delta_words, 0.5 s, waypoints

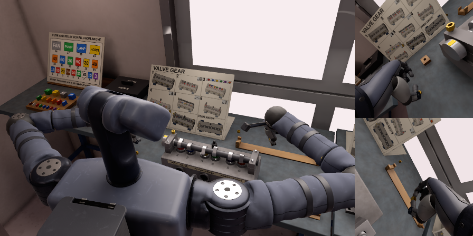R 306 755 863, 23 97 1, 3 -1 100, 2, tips 18 34 106, 19 57 108, 6 45 64, -10 43 57, -22 42 52. L -216 779 956, 0 100 0, -48 0 -88, 12, tips 18 -28 106, 18 -66 108, 6 -44 74, -10 -40 66, -21 -39 59. Base. Camera 874, -5 58 81, 100 8 0

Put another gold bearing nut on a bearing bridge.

R left 70 up 44 near 78 ccw 7 close 2t500504498i501495498m500500500r500500499l500500500 L left 39 down 54 away 15 cw 12 close 1i500500500m500500500r500500500l500500499 B500500500
